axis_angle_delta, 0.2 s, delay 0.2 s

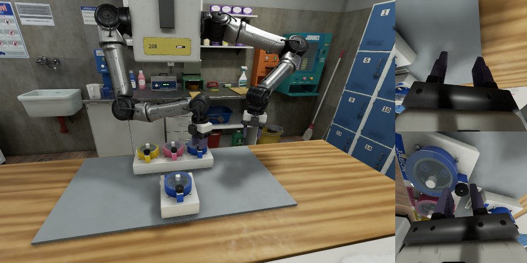R 330 106 131, 0 0 -100, 88 47 0, 33. L 315 349 151, 0 0 -100, 42 91 0, 50. Base. Camera 1000 -37 504, -89 18 -42, 19 98 2

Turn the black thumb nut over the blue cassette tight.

right position: 0.1 -7.4 3.6; rotation: 0.01 -0.01 1.00 8.2; gripper: 6.0
left position: 0.0 0.0 0.0
base: 0.0 0.0 0.0
